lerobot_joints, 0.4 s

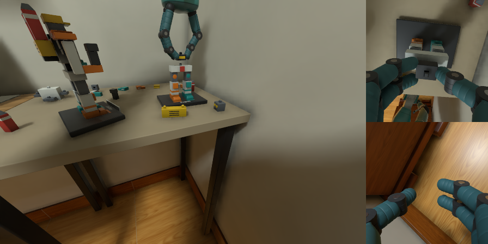R joints 41 -11 146 44 86 23 88, -127 -243 275, -62 -1 -78, 52 74 -42, 25, tips 0 -22 145, 12 21 147, -12 21 147. L joints 135 34 -95 69 -67 83 -8, 568 -16 918, 0 0 -100, 36 -93 0, 20, tips 0 18 144, 12 -19 146, -12 -18 146. Torso joints 370. Base. Head -3 29. Camera 184 -4 918, 87 -4 -49, -4 -100 0
{"right_j1.pos": 41.2, "right_j2.pos": -11.4, "right_j3.pos": 146.3, "right_j4.pos": 43.5, "right_j5.pos": 86.1, "right_j6.pos": 23.5, "right_j7.pos": 88.3, "right_grip.pos": 20, "right_thumb_x.pos": 0.0, "right_thumb_y.pos": -22.0, "right_thumb_z.pos": 145.5, "right_index_x.pos": 11.5, "right_index_y.pos": 20.5, "right_index_z.pos": 146.6, "right_middle_x.pos": -11.5, "right_middle_y.pos": 20.5, "right_middle_z.pos": 146.6, "left_j1.pos": 134.7, "left_j2.pos": 34.0, "left_j3.pos": -94.9, "left_j4.pos": 69.3, "left_j5.pos": -66.5, "left_j6.pos": 83.0, "left_j7.pos": -8.4, "left_grip.pos": 16, "left_thumb_x.pos": 0.0, "left_thumb_y.pos": 18.4, "left_thumb_z.pos": 144.3, "left_index_x.pos": 11.5, "left_index_y.pos": -18.5, "left_index_z.pos": 146.1, "left_middle_x.pos": -11.5, "left_middle_y.pos": -18.5, "left_middle_z.pos": 146.0, "t1.pos": 370.2, "forward.pos": 0.0, "left.pos": 0.0, "turn_left.pos": 0.0, "pan.pos": -2.5, "tilt.pos": 29.4}

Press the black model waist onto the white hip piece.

{"right_j1.pos": 40.5, "right_j2.pos": -11.3, "right_j3.pos": 145.4, "right_j4.pos": 42.4, "right_j5.pos": 85.2, "right_j6.pos": 23.8, "right_j7.pos": 89.8, "right_grip.pos": 20, "right_thumb_x.pos": 0.0, "right_thumb_y.pos": -21.4, "right_thumb_z.pos": 145.9, "right_index_x.pos": 11.5, "right_index_y.pos": 20.6, "right_index_z.pos": 147.0, "right_middle_x.pos": -11.5, "right_middle_y.pos": 20.6, "right_middle_z.pos": 147.0, "left_j1.pos": 134.3, "left_j2.pos": 33.0, "left_j3.pos": -96.7, "left_j4.pos": 68.6, "left_j5.pos": -65.8, "left_j6.pos": 82.0, "left_j7.pos": -8.9, "left_grip.pos": 4, "left_thumb_x.pos": 0.0, "left_thumb_y.pos": 2.0, "left_thumb_z.pos": 137.8, "left_index_x.pos": 11.5, "left_index_y.pos": -5.3, "left_index_z.pos": 141.7, "left_middle_x.pos": -11.5, "left_middle_y.pos": -5.1, "left_middle_z.pos": 141.5, "t1.pos": 372.0, "forward.pos": -0.1, "left.pos": 0.1, "turn_left.pos": 0.0, "pan.pos": -2.5, "tilt.pos": 29.4}
